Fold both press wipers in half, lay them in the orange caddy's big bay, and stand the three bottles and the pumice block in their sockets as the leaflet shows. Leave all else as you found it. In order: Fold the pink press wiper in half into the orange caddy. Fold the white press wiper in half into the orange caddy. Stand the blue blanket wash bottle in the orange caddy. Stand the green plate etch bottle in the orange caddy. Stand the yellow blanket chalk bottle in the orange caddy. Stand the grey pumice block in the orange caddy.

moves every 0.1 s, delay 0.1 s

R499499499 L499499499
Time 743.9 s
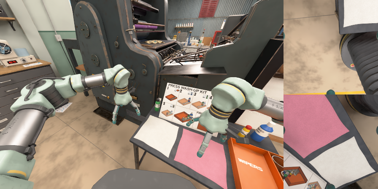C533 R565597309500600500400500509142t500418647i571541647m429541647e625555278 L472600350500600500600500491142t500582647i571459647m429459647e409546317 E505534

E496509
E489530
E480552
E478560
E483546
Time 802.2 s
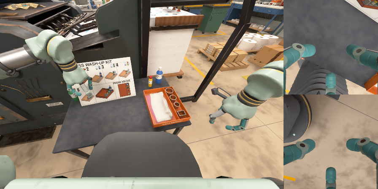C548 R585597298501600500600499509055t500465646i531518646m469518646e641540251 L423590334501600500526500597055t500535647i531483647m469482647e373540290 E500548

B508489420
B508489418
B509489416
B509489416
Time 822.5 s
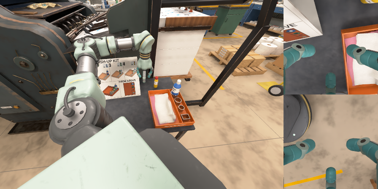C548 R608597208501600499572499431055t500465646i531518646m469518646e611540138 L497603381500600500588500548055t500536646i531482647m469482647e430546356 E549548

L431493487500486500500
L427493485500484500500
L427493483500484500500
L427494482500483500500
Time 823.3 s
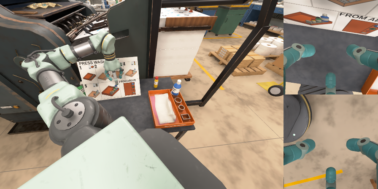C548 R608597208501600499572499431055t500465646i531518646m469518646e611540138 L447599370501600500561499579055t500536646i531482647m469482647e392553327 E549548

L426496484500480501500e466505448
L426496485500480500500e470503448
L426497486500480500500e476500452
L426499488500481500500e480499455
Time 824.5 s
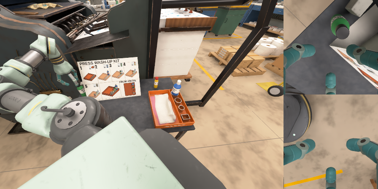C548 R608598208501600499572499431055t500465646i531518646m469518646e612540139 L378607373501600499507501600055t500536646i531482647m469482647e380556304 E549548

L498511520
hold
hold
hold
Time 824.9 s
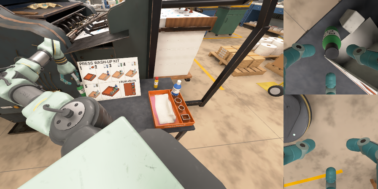C548 R608598208501600499572499431055t500465646i531518646m469518646e612540138 L377610378500600500507500600055t500536646i531482647m469482647e382557309 E549548

hold
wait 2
L501498499
L501498499
hold
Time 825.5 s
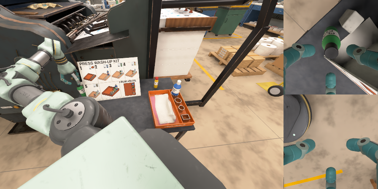C548 R608598208501600499572499431055t500465646i531518646m469518646e612540138 L377610379500600500507500600055t500536646i531482647m469482647e382557309 E549548

hold
L500508500t500497500i496502500m504502500
L499516500t500496500i496503500m505503500
L499522500i496503500
L499521499t500496501i496503500m505503500e501514499
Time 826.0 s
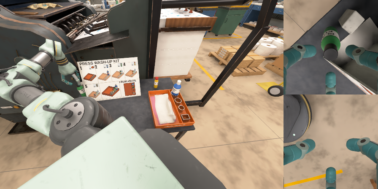C548 R608598208501600499572499431055t500465646i531518646m469518646e612540139 L377613379500600500507500600048t500533646i528484647m472484647e382559309 E549548

L499515499t500496501i496502500m505503500e501512500
Lt500496500i496502500m505503500
Lt500494500i496502500m505503500
Lt500494500i496502500m505503500
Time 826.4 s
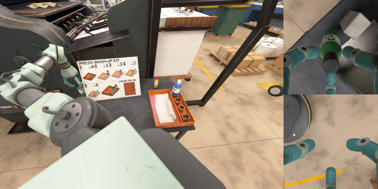C548 R608597208501600499572499431055t500465646i531518646m469518646e612540138 L377617379500600500507500600038t500528647i523487647m478487647e382561309 E549548

Lt500495500i496502500m505503500
Lt500494500i496502500m505503500
Lt500494500i496503500m505503500
Lt500494500i496503500m505503500
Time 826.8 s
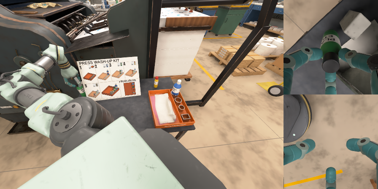C548 R608597208501600499572499431055t500465646i531518646m469518646e612540138 L377617379500600500507500600025t500521647i519489647m483490647e382561309 E549548

Lt500499500i496503500m501501500
Lt500493497i492504496m509506495
L499499498t500481490i477513486m524514484
Lt500471482i467519474m535520472
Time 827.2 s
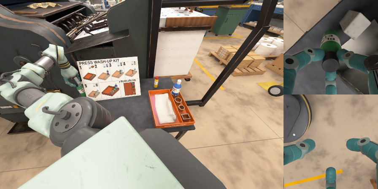C548 R608597208501600499572499431055t500465646i531518646m469518646e612540138 L377617379500600500507500600020t500518647i516491647m485491647e382561309 E549548

Lt500476487i473515481m529516479
Lt500478487
Li473516481
hold
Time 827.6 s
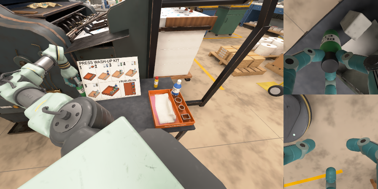C548 R608597208501600499572499431055t500465646i531518646m469518646e612540138 L377618379500600500507500600019t500517646i516491646m486491646e382561309 E549548

L500491498
L500480497
L502465490
L505452479500501500500
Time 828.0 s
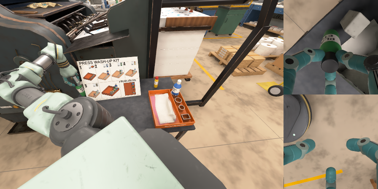C548 R608597208501600499572499431055t500465646i531518646m469518646e612540138 L377612378500600500507500600019t500517646i516491646m486491646e382558308 E549548

L512447468500503500500t500475486i470518477m531519476e488478474
L521449459500504500500t500473483i467519473m534520472
L534457456500504499500t500470481i464521469m536522468
L546464457500505499500
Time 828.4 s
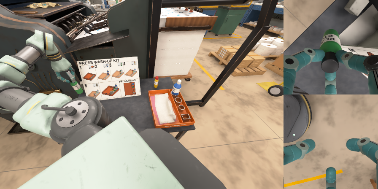C548 R608597208501600499572499431055t500465646i531518646m469518646e612540139 L383595366500600501511499599018t500517646i516491646m486491646e377550297 E549548

L558471463499505499500e496492486
L566477470499506500500e500494499
L571482477499506500500e503495511
L574486483499506499500
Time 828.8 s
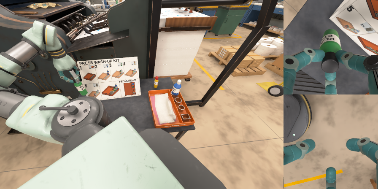C548 R608597208501600499572499431055t500465646i531518646m469518646e612540139 L405587355499600501517500599018t500517646i516491646m486492646e376548294 E549548

L575490488499506499500
L576492493500506499500
L577494496500507499500
L577495498500507499500
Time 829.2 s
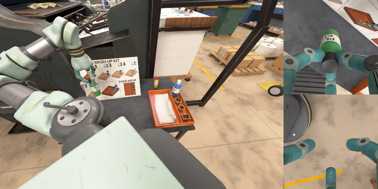C548 R608597208501600499572499431055t500465646i531518646m469518646e612540139 L431584352499600501525500597018t500517646i516491646m486492646e381548309 E549548

L576497500499507499500
L576498501499507499500
L576499503500507499500
L576500504500507499500
